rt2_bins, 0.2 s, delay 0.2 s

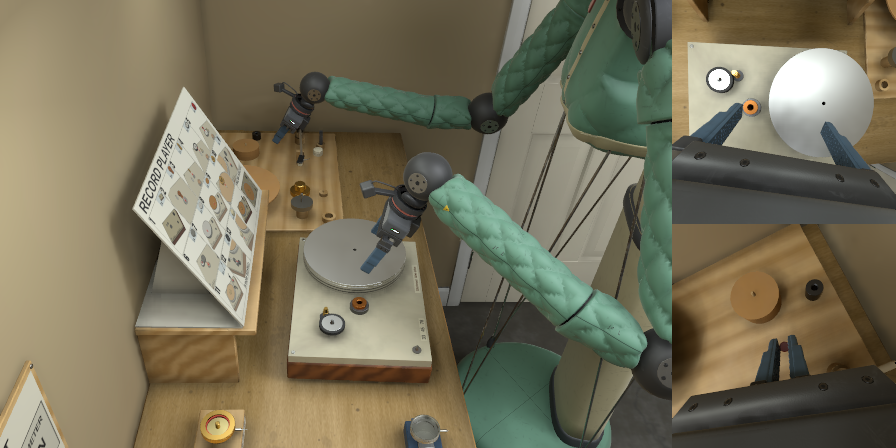R 894 -248 880, 54 3 -84, 6 -100 0, 13. L 510 335 1009, 42 0 -91, 0 -100 0, 110. Base. Camera 411 1253 1790, 15 -77 -62, -98 -22 4

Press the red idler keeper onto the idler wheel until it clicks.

0 107 159 139 127 127 134 255 128 128 128 128 128 128 0 128 128 128
